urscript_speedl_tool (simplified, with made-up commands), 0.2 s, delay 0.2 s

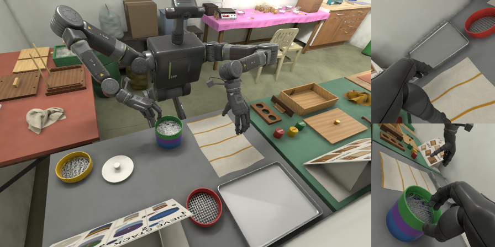R -119 594 612, 38 92 -10, 91 -39 -16, 34, tips 15 22 125, 24 71 125, 7 71 125, -10 40 66, -21 40 59. L 228 557 557, 0 100 0, -42 0 91, 96, tips 15 12 123, 21 -106 124, 4 -106 125, -13 -107 122, -28 -104 102. Base. Camera 736, 4 72 70, 100 -5 0

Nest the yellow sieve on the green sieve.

right: speedl(in_tool([-0.102, -0.133, -0.016, 0.08, -0.25, 0.62]), a=5)
right: rq_move(165)
right: set_thumb([0.000, 0.000, 0.000])
right: set_index([0.000, 0.000, 0.000])
right: set_middle([0.000, 0.000, 0.000])
right: set_ring([0.000, 0.000, 0.000])
right: set_little([0.000, 0.000, 0.000])
left: speedl(in_tool([0.003, 0.000, 0.000, 0.00, 0.00, 0.00]), a=5)
left: rq_move(0)
left: set_thumb([0.000, 0.000, 0.000])
left: set_index([0.000, 0.000, 0.000])
left: set_middle([0.000, 0.000, 0.000])
left: set_ring([0.000, 0.000, 0.000])
left: set_little([0.000, 0.000, 0.000])
set_base([0.000, 0.000, 0.00])
